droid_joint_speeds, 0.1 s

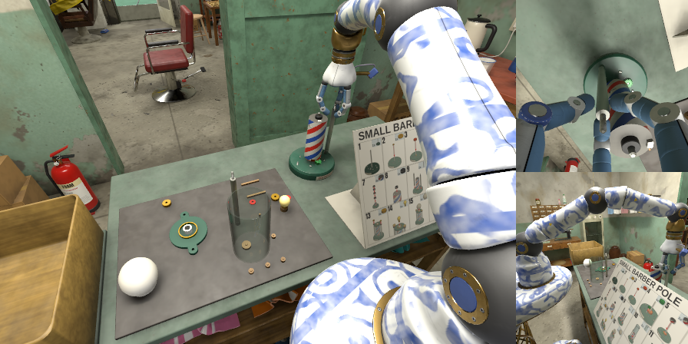R joints 31 56 -10 51 8 74 -148, 560 -363 196, -2 -1 -100, -33 94 0, 20, tips 0 -17 146, 15 9 146, -16 9 147. Torso joints 591. Base. Camera 113 249 589, 61 -44 -66, -59 -80 -1

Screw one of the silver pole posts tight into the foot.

[0.03, 0.00, 0.10, 0.00, -0.10, -0.02, -0.51, 0.86, 0.000, 0.000, 0.000, 0.000, 0.000, 0.000, 0.000, 0.000, 0.000, 0.000, 0.000, 0.000, 0.00]
